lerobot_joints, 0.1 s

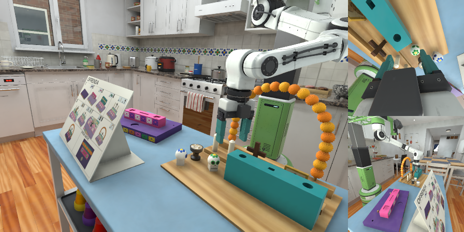R joints -65 73 105 89 -72 -76 -89, 774 127 140, 0 0 -100, 87 -49 0, 74. Torso joints 566. Base. Camera 1300 370 375, -69 -65 -30, -70 71 6
{"j1.pos": -65.0, "j2.pos": 72.5, "j3.pos": 104.6, "j4.pos": 89.0, "j5.pos": -72.3, "j6.pos": -76.0, "j7.pos": -89.3, "grip.pos": 78, "t1.pos": 566.0, "forward.pos": 0.0, "left.pos": 0.0, "turn_left.pos": 0.0}

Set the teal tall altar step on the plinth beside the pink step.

{"j1.pos": -68.5, "j2.pos": 72.9, "j3.pos": 103.3, "j4.pos": 83.9, "j5.pos": -73.8, "j6.pos": -75.6, "j7.pos": -92.8, "grip.pos": 78, "t1.pos": 565.4, "forward.pos": 0.2, "left.pos": 0.1, "turn_left.pos": 0.0}
